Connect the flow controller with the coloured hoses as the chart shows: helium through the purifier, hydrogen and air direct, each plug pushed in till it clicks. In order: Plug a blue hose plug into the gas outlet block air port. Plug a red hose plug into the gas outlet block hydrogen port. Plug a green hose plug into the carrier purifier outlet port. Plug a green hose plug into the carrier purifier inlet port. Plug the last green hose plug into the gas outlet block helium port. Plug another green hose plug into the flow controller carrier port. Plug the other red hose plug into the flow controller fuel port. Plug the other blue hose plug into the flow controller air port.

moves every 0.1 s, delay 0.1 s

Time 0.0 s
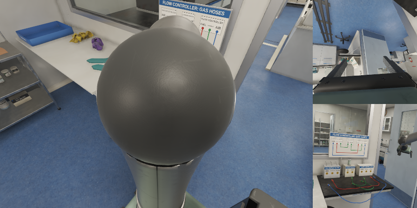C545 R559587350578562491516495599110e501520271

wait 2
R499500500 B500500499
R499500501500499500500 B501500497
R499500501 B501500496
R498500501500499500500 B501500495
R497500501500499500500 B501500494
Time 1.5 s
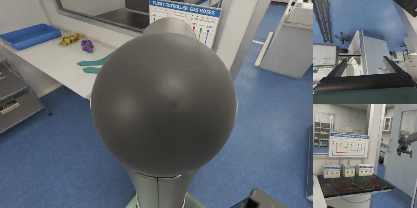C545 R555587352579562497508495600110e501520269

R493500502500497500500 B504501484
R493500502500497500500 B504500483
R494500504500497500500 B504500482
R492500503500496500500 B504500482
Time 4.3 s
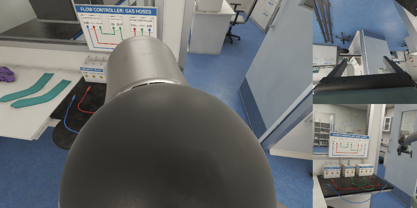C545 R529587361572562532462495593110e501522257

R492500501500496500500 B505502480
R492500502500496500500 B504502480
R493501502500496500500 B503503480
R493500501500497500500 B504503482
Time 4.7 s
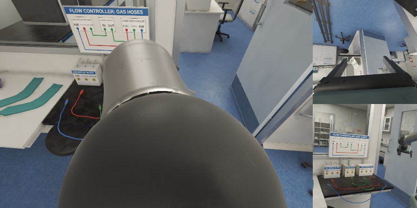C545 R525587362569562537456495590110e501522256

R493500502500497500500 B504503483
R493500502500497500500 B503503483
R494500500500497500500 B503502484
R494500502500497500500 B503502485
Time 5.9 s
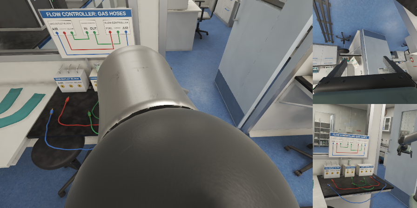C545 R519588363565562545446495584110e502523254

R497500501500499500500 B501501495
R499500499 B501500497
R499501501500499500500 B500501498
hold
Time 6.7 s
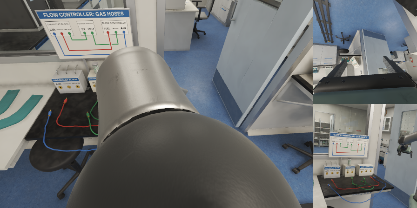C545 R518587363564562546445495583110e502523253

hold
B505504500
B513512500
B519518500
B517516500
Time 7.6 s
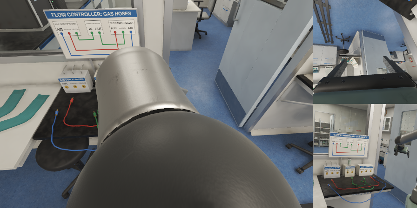C545 R518588363564562546445495583110e502523253

hold
hold
R490504501501502503496
R478509503502505506489
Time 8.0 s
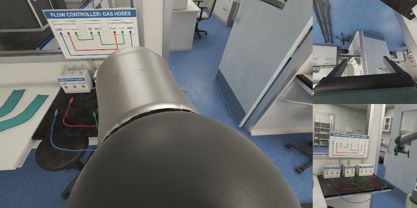C545 R518588363564562546445495583110e502523253

R467513505503508509500
R459516505504511512492
R455518506505511514500
R454519506505511514492
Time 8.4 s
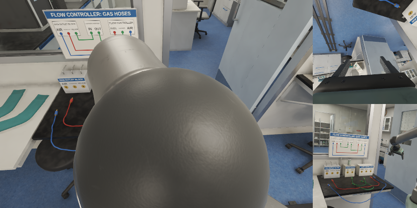C545 R504593365561568542456484589091e501521262

R455519505504511514500
R454518506504511514492
R455518506504511514500
R454519506504511514493
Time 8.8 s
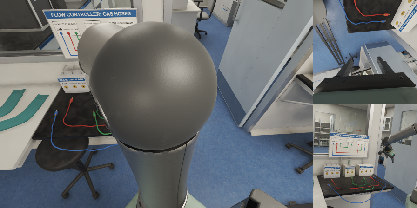C545 R483601367552577537477470593075e498520276

R454519506505511514500
R454518506505511514492
R455518506504511514500
R455518506504511514492
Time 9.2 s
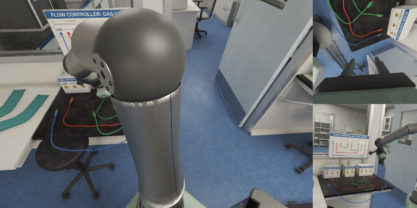C545 R463609370541584535501461592060e494522290

R454518506505511514500
R454518505505511513492
R454519506505511514500
R455518506505511514493e486510524
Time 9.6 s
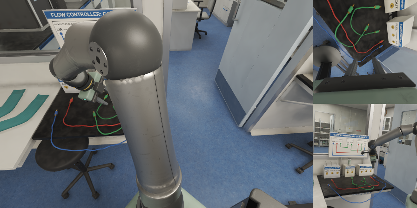C545 R442617373529589535525458587044e488525301

R455518506505511514500
R454518506504511514492
R454518506504511514500
R455518506505511514500
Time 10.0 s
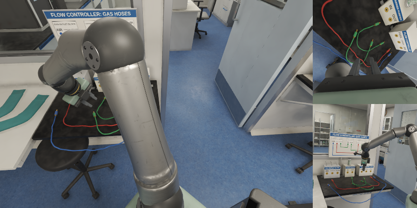C545 R422626375517591537549460577029e481530312

R454518506505511514500
R454518506505511514500
R454518506505511514500
R455518506505511514500e474518509
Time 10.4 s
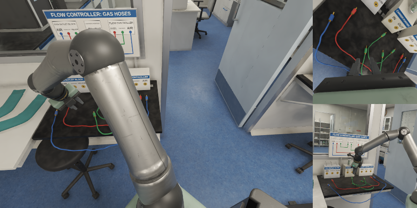C545 R401634378505591542569467564029e470537318

R455518506505511514500e473520508
R455518506505511513500e470520504
R454518506506511514500e468522501
R454518506506511514500
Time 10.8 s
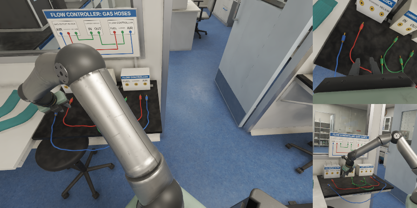C545 R381642380494588548585479548029e457546321

R455517506505510513500
R457516506505510513500
R467513505504508511500
R477508503503505507500
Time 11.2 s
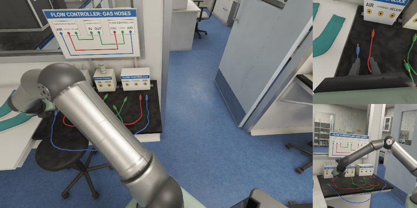C545 R361650383486582556595494532029e442557321

R488503503502503504500
R496501501
hold
hold
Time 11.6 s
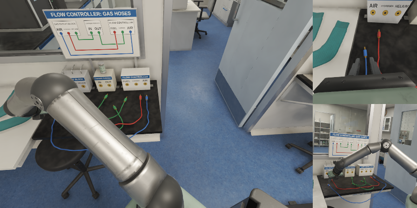C545 R354652384483579559596501527029e437562319

R499509508499499499500
R497519515498499499500
R496527520498499499500
R494527520
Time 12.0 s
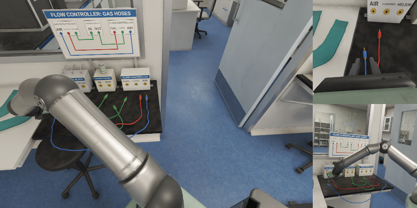C545 R354656387484580558596500527029e436565322

R495523517499500500500
R497516511
R499507505
hold
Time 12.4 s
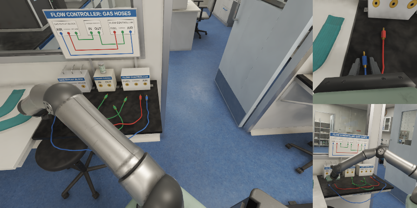C545 R352666394484581556596500528029e433575327

hold
R500500500500499500471
hold
hold
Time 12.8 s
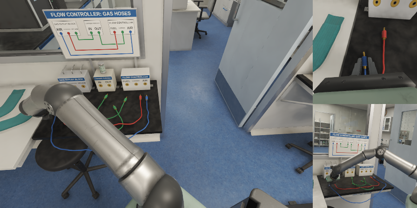C545 R352667395483581556596500529014e433576327

hold
hold
hold
hold
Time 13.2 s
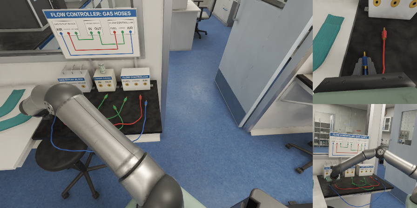C545 R352667395483581556596500529013e433576328

hold
hold
hold
R500490501
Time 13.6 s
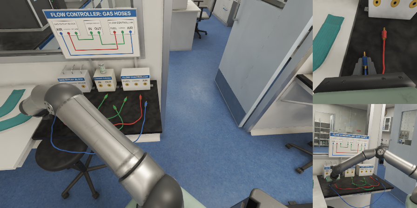C545 R352667395483581556596500529013e433576328

R500480503500501500500
R501478509499502504500e509491506
R501484517499504508500e512494511
R502489524498505511500e511498512
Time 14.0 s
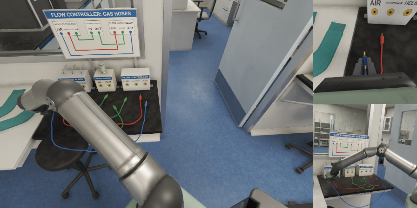C545 R352660398481581556596504526013e436573328

R501494526497506513500e510501512
R502496528498507514500e510503513
R502496529498507514500
R502496529498506514500
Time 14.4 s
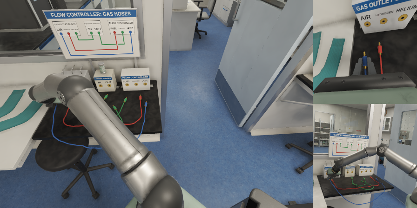C545 R353657409471578556596524516013e440573334

R502497528498506514500
R501497525498505511500
R500497523499503508500
R499499520499502505500
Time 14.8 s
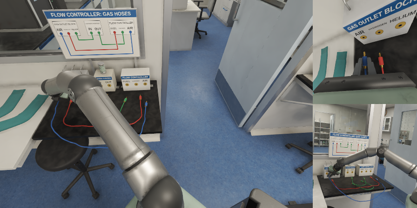C545 R354655420463574556591540508013e444577340

R499499518
R500500511
R500500504
hold
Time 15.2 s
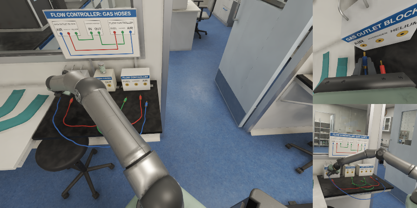C545 R353655427461573556590544506013e445582344

hold
R499501506500499500500
R498501511
R499501513
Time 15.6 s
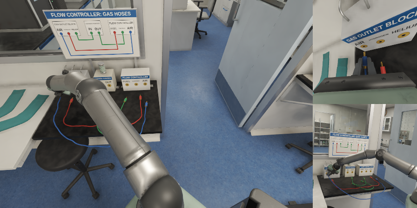C545 R353655429460573556590544507013e445584345

R499500511
R499500510
R499501510
R499500511
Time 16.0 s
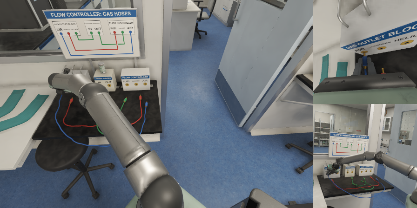C545 R352655434460573556590544507013e445590347

R499500513
R499500513
R499500514
R499500513
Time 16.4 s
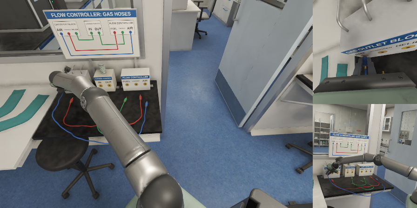C545 R352655438461574555590543506013e444596348

hold
R499500506
R500500503
R500500500
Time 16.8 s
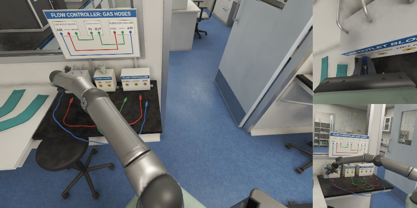C545 R352655438460574554590543506013e443597348

R501500499
R501500498
hold
hold
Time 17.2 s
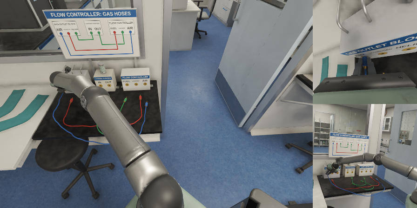C545 R352656437460573556589544507013e444595348

R501500499500500499515
hold
hold
R499500499
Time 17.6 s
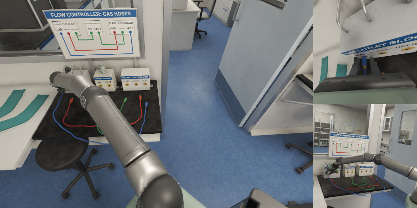C545 R353656437460573556590543507028e444595348

R500499498
R503493494
R507486490
R511486483500500497500
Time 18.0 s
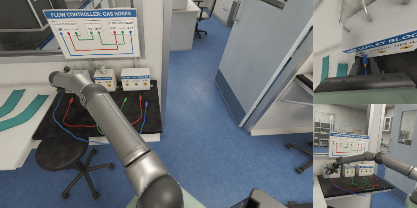C545 R353653435460573556590544507028e445591347

R513490477499500493500
R512495476499499489500
R510500478500499486500e497488491
R509505478500499484500e493494491
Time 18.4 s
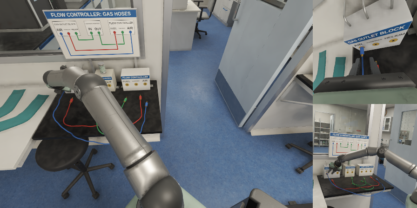C545 R359650426469577555594532508028e447578343

R509505477499499484500
R510505476499499485500
R510504478500500486500
R507503483500500489500
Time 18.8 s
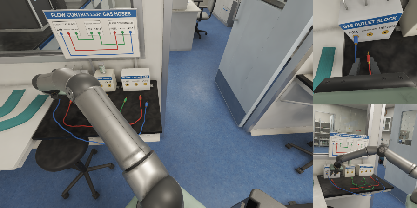C545 R363652416487583555599510509028e444575339

R504503489499500492500
R503501495
R500500498500500499500
hold
